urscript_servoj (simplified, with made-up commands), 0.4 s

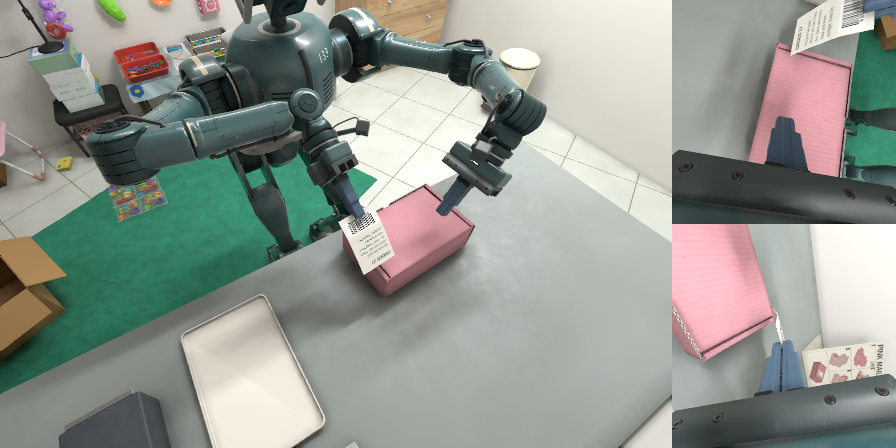R joints 113 41 -97 126 -126 83 1, 500 -121 182, 81 -1 -59, 59 -3 81, 0. L joints 96 23 -81 63 -63 80 -50, 576 40 152, -1 -57 -82, -100 1 0, 0. Torso joints 249. Base. Camera 807 -372 661, -51 34 -79, 57 82 -2
right: servoj([1.9658, 0.7073, -1.6936, 2.1972, -2.1906, 1.4527, 0.0145])
right: rq_move(255)
left: servoj([1.6727, 0.4035, -1.4118, 1.0954, -1.1077, 1.3943, -0.8696])
left: rq_move(255)
set_torso([0.249])
set_base([0.000, 0.000, 0.0000])

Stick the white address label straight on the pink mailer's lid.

right: servoj([1.9269, 0.3575, -1.6718, 1.9965, -2.1966, 1.5473, 0.1195])
left: servoj([1.6732, 0.4038, -1.4115, 1.0965, -1.1077, 1.3938, -0.8688])
left: rq_move(254)
set_base([0.000, 0.000, 0.0004])
